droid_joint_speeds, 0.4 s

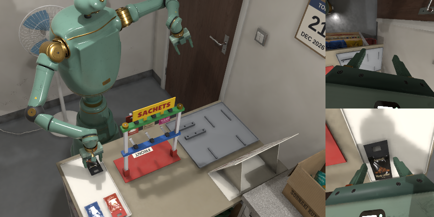R joints 26 49 -43 92 80 -96 -103, 400 -347 44, 1 0 -100, -32 -95 0, 75. L joints 126 76 -114 127 120 -125 61, 380 416 386, 21 37 -90, 45 78 43, 77. Torso joints 454. Base. Camera 1314 -998 1543, -43 57 -70, 76 65 7

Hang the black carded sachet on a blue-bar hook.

[-0.01, -0.07, -0.01, -0.11, -0.08, 0.08, -0.04, 0.32, 0.00, 0.00, 0.00, 0.00, 0.00, 0.00, 0.00, 0.30, 0.000, 0.000, 0.000, 0.000]
